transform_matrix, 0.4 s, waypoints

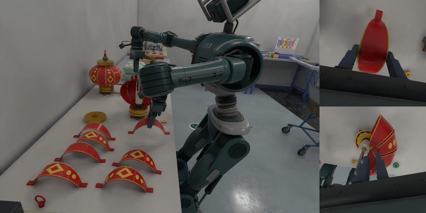R 444 -230 1043, 2 1 -100, 40 -92 0, 14. L 337 79 879, 25 -8 -96, 7 -99 10, 61. Base. Camera 322 871 1319, -3 -91 -41, -100 0 8
right matrix: 0.915 0.403 0.020 0.444 0.403 -0.915 0.009 -0.230 0.022 0.000 -1.000 1.043; gripper: 0.014
left matrix: 0.965 0.072 0.252 0.337 0.095 -0.992 -0.078 0.079 0.244 0.099 -0.965 0.879; gripper: 0.061
base: 0.000 0.000 0.000

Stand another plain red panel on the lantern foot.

right matrix: 0.946 0.323 0.012 0.459 0.323 -0.946 0.004 -0.169 0.012 0.000 -1.000 1.051; gripper: 0.022
left matrix: 0.875 0.422 0.238 0.363 0.483 -0.796 -0.364 0.073 0.036 0.433 -0.901 0.895; gripper: 0.056
